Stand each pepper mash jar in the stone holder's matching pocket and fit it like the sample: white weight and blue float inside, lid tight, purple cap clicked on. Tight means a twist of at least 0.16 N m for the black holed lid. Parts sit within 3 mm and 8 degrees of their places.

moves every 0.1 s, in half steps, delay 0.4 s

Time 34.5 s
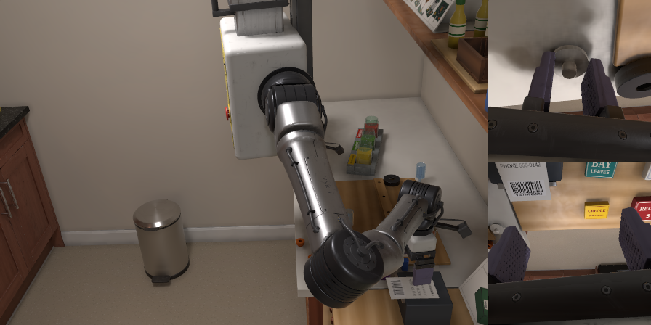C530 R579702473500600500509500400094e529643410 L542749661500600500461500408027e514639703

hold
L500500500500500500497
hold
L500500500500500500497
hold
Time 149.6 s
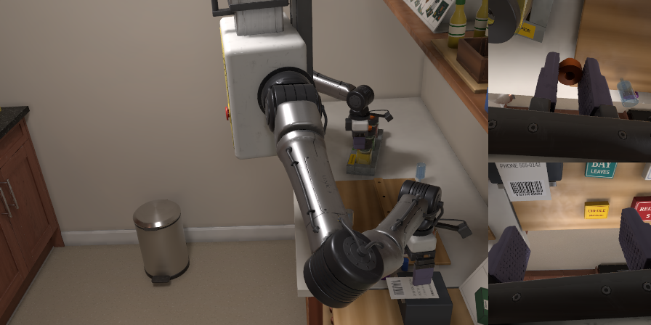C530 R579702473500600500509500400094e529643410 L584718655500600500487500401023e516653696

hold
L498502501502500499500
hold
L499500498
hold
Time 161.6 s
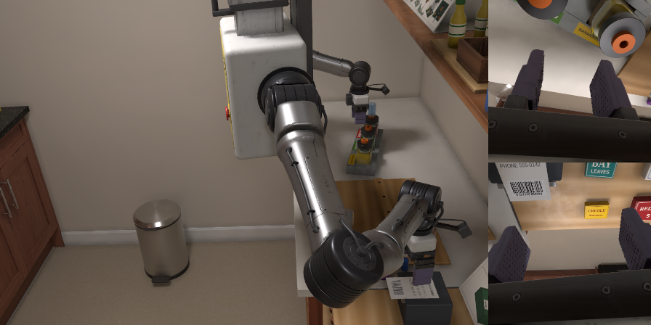C530 R579702473500600500509500400094e529643410 L588711685500600501500501400049e512639703

L438530386
L439528385
L438528386498502501500
L440526391498504501500
L440526396
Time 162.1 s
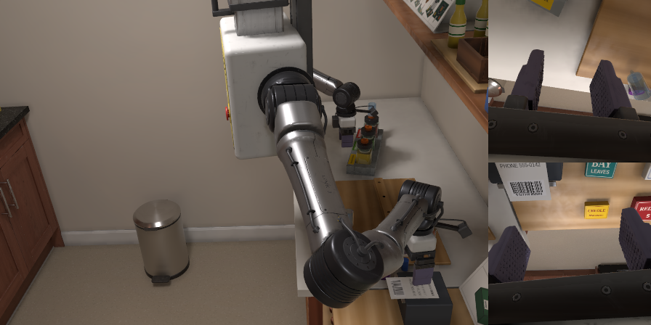C530 R579702473500600500509500400094e529643410 L571719656500600500498500400049e508645700

L452524415500502500500
L465522437
L481516465
L493508486
hold
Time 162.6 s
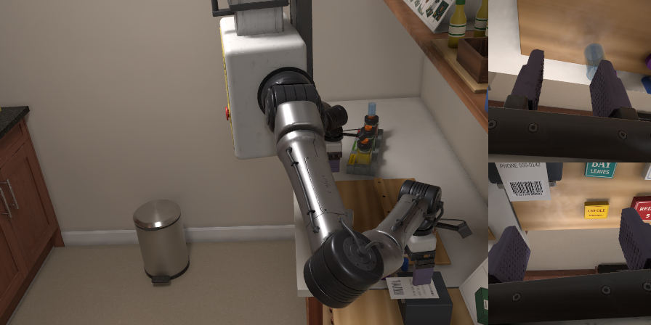C530 R579702473500600500509500400094e529643410 L555726627500600500496500400049e506664690

hold
hold
L497514504
L496528506
L495540504
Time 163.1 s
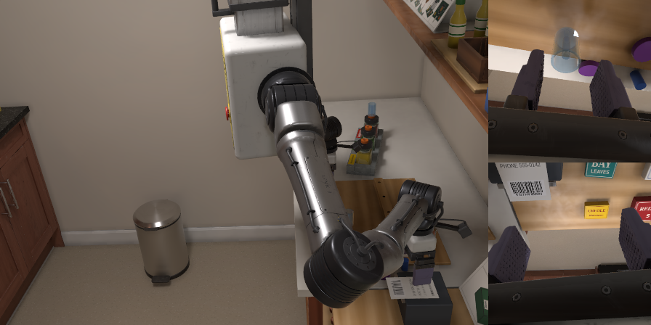C530 R579702473500600500509500400094e529643410 L550729618500600500495500400049e504671685

L499542503
L500538500e502508495
L500530500500500500495
L500518500
hold
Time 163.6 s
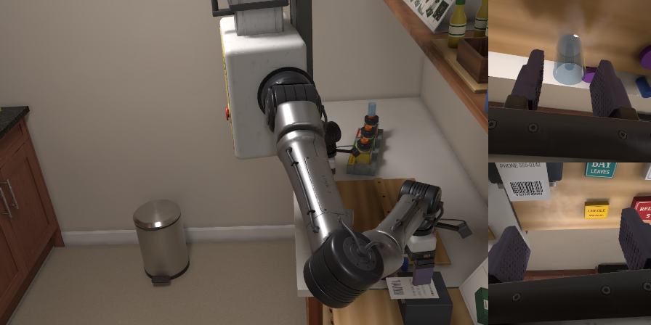C530 R579702473500600500509500400094e529643410 L550735619500600500495500400049e503672684

L500502500
L501500502500500500495
hold
L500498500500500500495
hold
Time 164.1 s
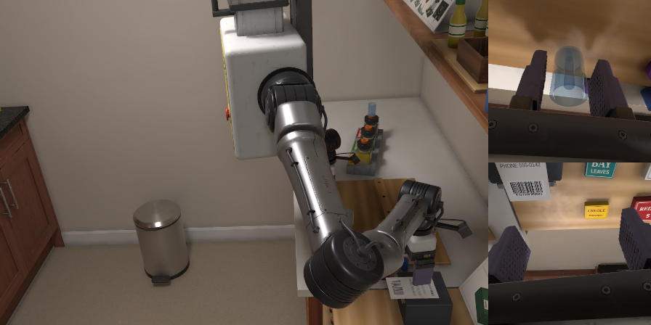C530 R579702473500600500509500400094e529643409 L550741619500600500495500400044e503673683

L500500500500500500495
hold
L500500500500500500495
hold
L501498502
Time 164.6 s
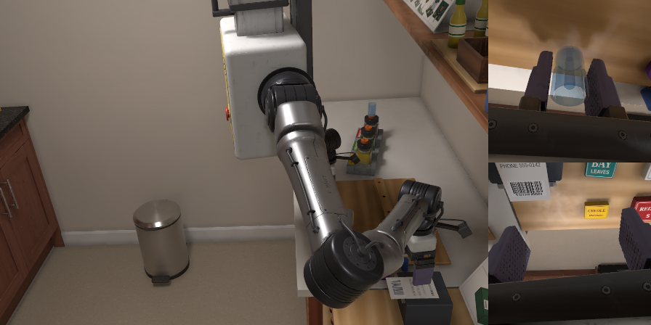C530 R579702473500600500509500400094e529643409 L550741619500600500495500400031e503673683

L505478506
L513456518
L531446545
L547450573500498500500
L558450592500496500500
L564448600
L569446604500498500500
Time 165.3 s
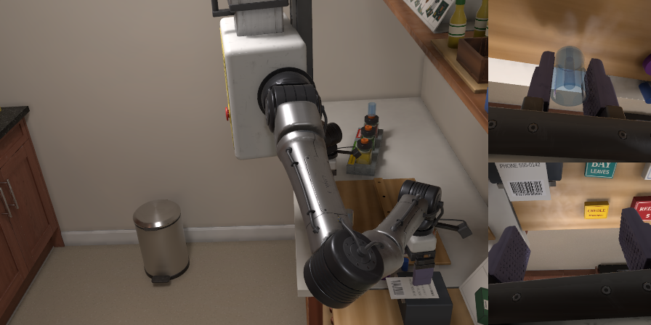C530 R579702473500600500509500400094e529643409 L552735622500600500495500400031e504671685

L569448604500496500500
L566448604
L567448605
L569448604502496499500
L568454603
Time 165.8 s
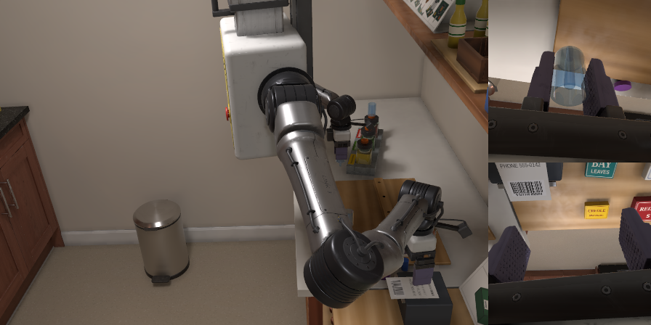C530 R579702473500600500509500400094e529643409 L567721646500600500497500400031e508653697

L569470604500496500500
L569484609
L567496605500496500500
L563502596
L546512571502498499500
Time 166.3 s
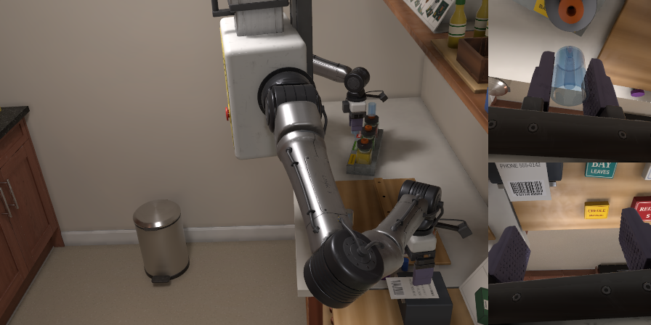C530 R579702473500600500509500400094e529643409 L585709673500600500500500400031e512640702

L528522544
L511520519
hold
hold
hold
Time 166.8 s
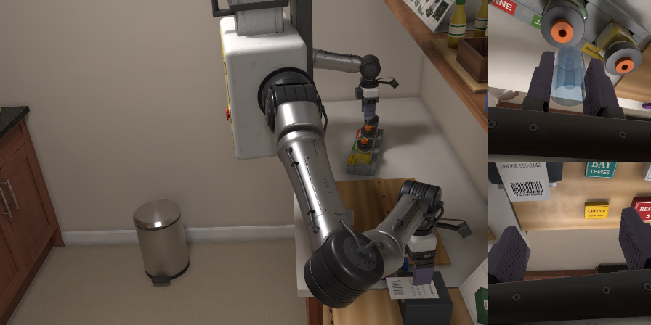C530 R579702473500600500509500400094e529643409 L600708697500600499503499400031e520644700

L499504498
L500508500
L500510500
L500512500
L500516500
L498518501
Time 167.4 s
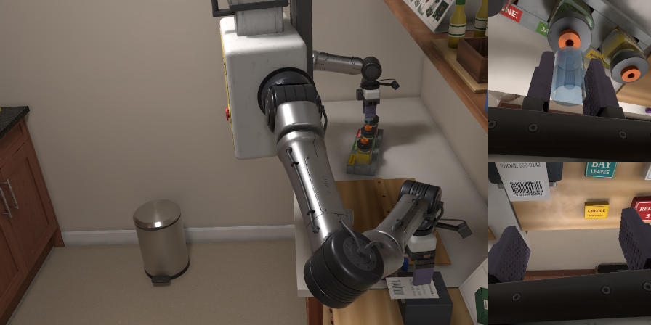C530 R579702473500600500509500400094e529643409 L601711698500600500503500400031e521646699

L498518501
L500520500
L501520497
L499518498
L498512501
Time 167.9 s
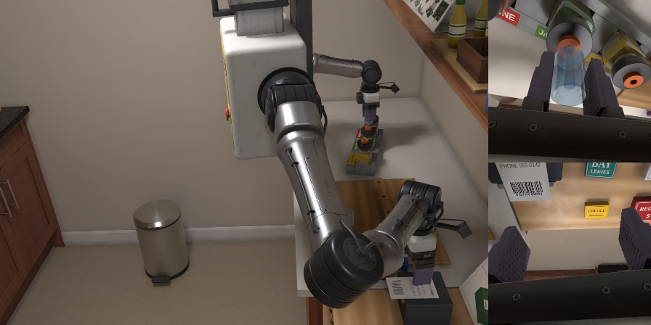C530 R579702473500600500509500400094e529643409 L601714698500600500503500400031e522648698

hold
hold
L500504500502500499519
hold
hold
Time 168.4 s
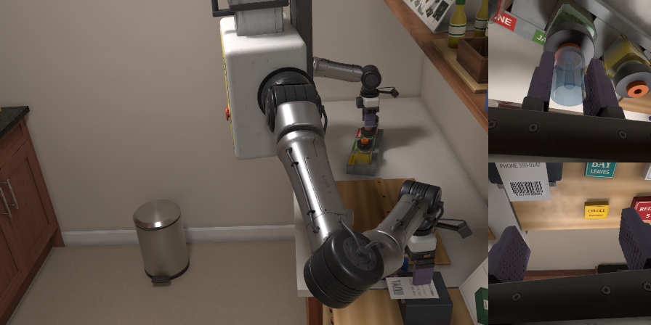C530 R579702473500600500509500400094e529643409 L601718698500600500503500400031e522650697

hold
hold
hold
hold
hold
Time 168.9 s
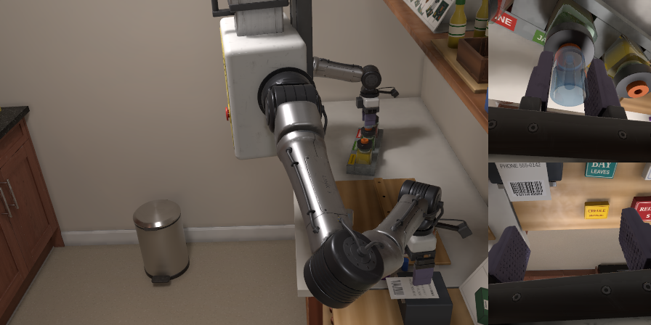C530 R579702473500600500509500400094e529643410 L601719698500600500503500400038e522650697

L500484500
L500460500
L498440496
L494434483
L486450458498502501500
L478476426498504501500
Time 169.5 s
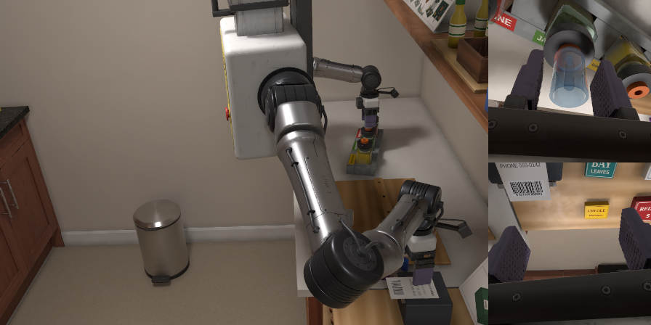C530 R579702473500600500509500400094e529643409 L601718698500600501503501400050e522650697

L469502399498506501500
L465516382500508500500
L460524373500508500500
L460526368498508501500
L458528369498508501500
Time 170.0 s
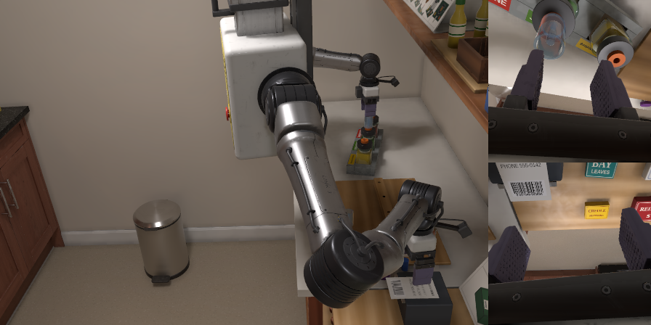C530 R579702473500600500509500400094e529643409 L598705690500600500502500400050e519643701

L459526371500508500500
L459528371500508500500
L461528370498508501500
L461528370498508501500
L460526368500508500500e526574439
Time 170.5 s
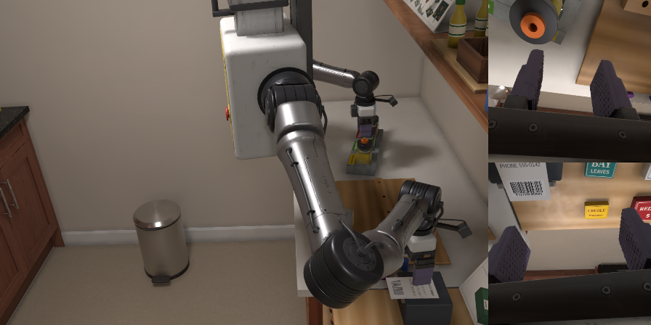C530 R579702473500600500509500400094e529643410 L588710657500600500495500400050e518651697

L459526371500508500500
L461526370500508500500
L459528371498508501500
L459528371498508501500
L461526374500506500500
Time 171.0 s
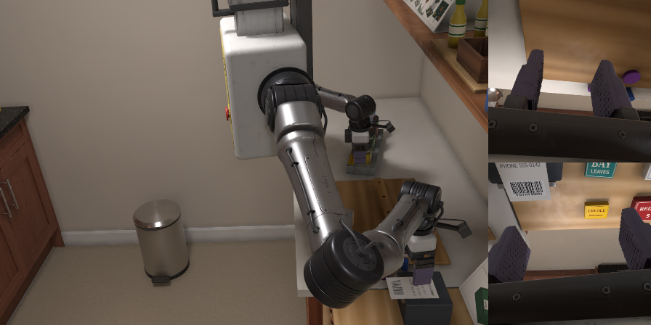C530 R579702473500600500509500400094e529643410 L577718624500600500488500401050e523669684

L463526378500506500500
L468524398500506500500
L476522427500506500500
L485514460
L494506483
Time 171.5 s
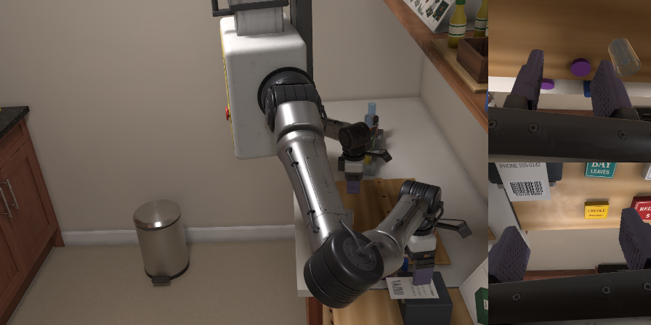C530 R579702473500600500509500400094e529643410 L567725590500600500481500402050e528688661

hold
hold
hold
hold
L498516505
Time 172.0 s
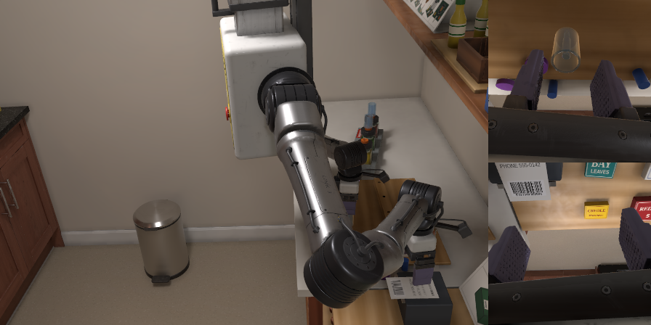C530 R579702473500600500509500400094e529643410 L561729573500600500478500403050e529695647

L497530508
L496540506e494498510
L499540503
L500538500
L499532498498500501495
L499518498
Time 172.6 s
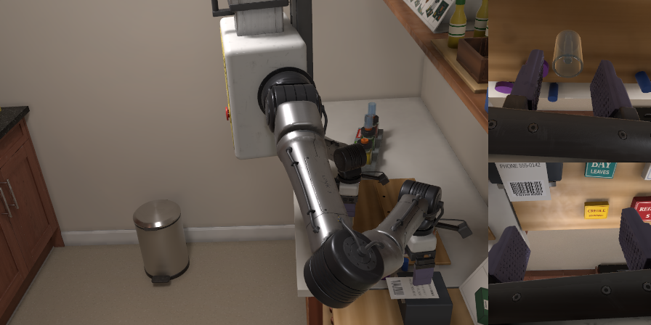C530 R579702473500600500509500400094e529643410 L561732574500600500478500403050e527695648

L500506500500500500500
hold
L500500500
L500500500500500500495
hold
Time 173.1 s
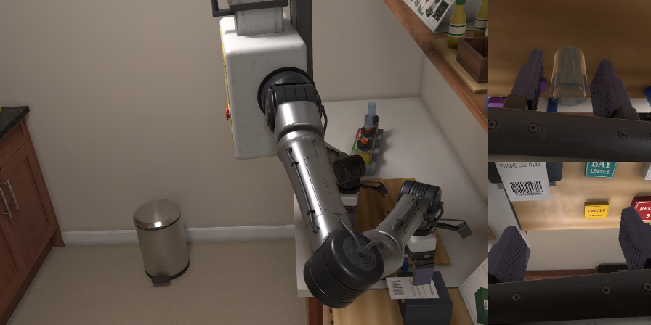C530 R579702473500600500509500400094e529643410 L561741574500600500478500403050e526695649

L500500500500500500495
hold
L500500500500500500495
hold
L500500500500500500495
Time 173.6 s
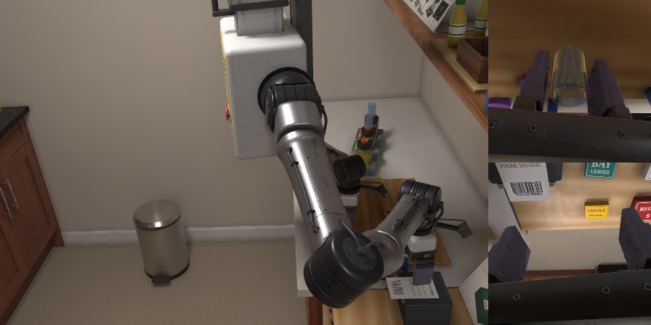C530 R579702473500600500509500400094e529643410 L561741574500600500478500403040e526695649

hold
hold
L501496502
L504478507
L507460519
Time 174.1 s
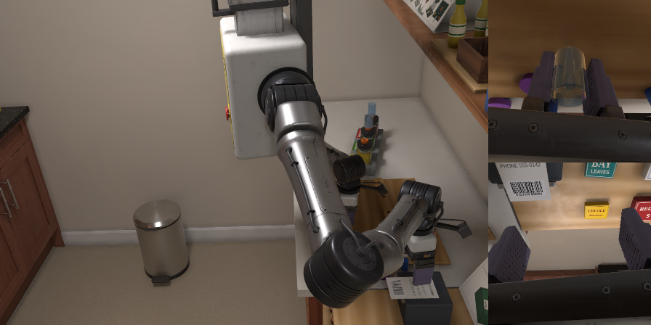C530 R579702473500600500509500400094e529643410 L561741574500600500478500403031e526695649

L516456546
L523464575500502500500
L531466601500504500500
L535466612
L536464616500502500500
L537466618501504502500e496428589
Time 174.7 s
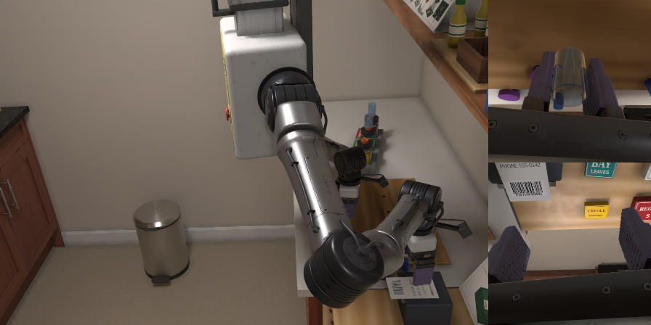C530 R579702473500600500509500400094e529643409 L562734579500600500478500403031e527693653

L539466617e495424585
L540466618500502500500
L536466616500502500500
L536464616502504499500
L537464618502504499500
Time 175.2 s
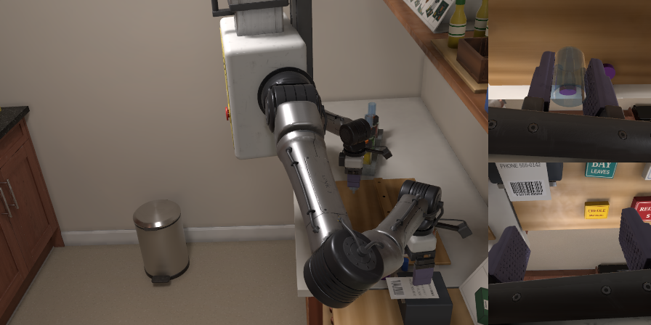C530 R579702473500600500509500400094e529643410 L571725607500600500475500403031e526678675

L537466618
L536466616500502500500
L536466616500504500500
L534468610
L533476600500502500500
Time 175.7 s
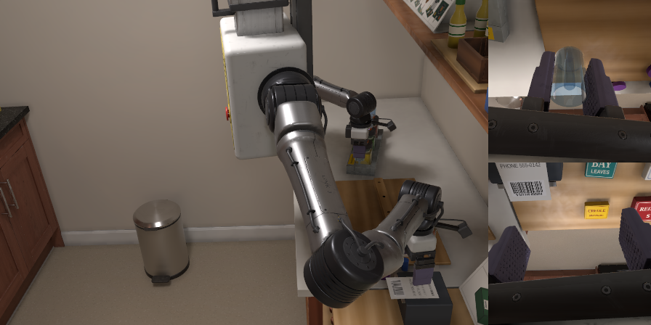C530 R579702473500600500509500400094e529643409 L581716637500600500472500404031e522658693

L524498573
L514516542502502499500
L504518518
hold
hold
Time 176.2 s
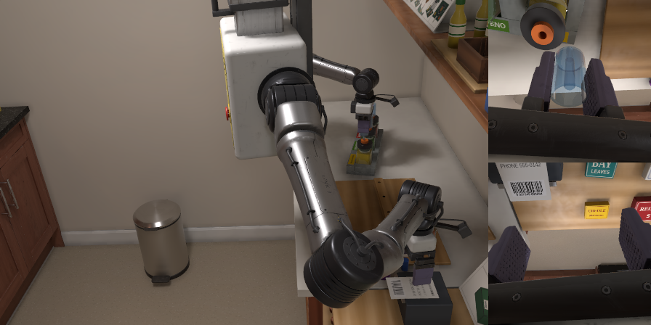C530 R579702473500600500509500400094e529643409 L590708666500600500469500405031e519643700

hold
L497504499
L497506499
L497510499
L500512500
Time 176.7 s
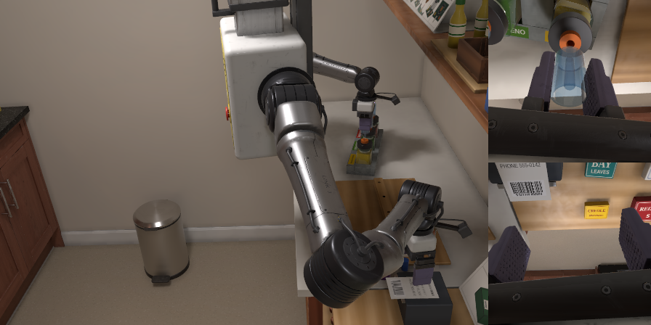C530 R579702473500600500509500400094e529643410 L592710672500600501469501405031e519643700

L500516500
L500518500
L500520500
L500520500
L500520500
